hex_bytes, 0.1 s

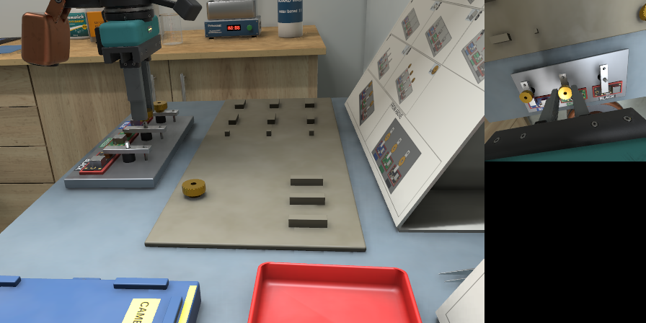R -149 170 620, 0 100 0, -7 0 -100, 24. Camera 230, -2 38 92, 100 5 0

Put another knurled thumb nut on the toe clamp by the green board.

80180381D800800800D39
